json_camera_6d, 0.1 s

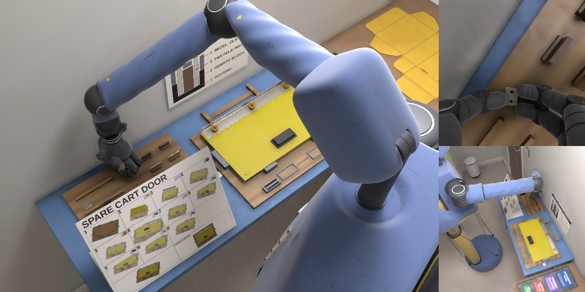R -330 77 1664, 1 58 82, 94 28 -20, 13, tips 0 -19 159, 15 16 160, -15 16 160. Base. Camera 1402, 1 -58 -81
{"arm": {"position": [-0.330, 0.077, 1.664], "rotation": [0.340, -0.770, 0.540, 0.940, 0.275, -0.200], "gripper": 0.013, "thumb": [0.000, -0.019, 0.159], "index": [0.015, 0.016, 0.160], "middle": [-0.015, 0.016, 0.160]}, "base": [0.000, 0.000, 0.000]}

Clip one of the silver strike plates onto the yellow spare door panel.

{"arm": {"position": [-0.330, 0.068, 1.650], "rotation": [0.340, -0.770, 0.540, 0.940, 0.275, -0.200], "gripper": 0.000, "thumb": [0.000, -0.015, 0.157], "index": [0.015, 0.013, 0.159], "middle": [-0.015, 0.013, 0.159]}, "base": [0.000, 0.000, 0.000]}
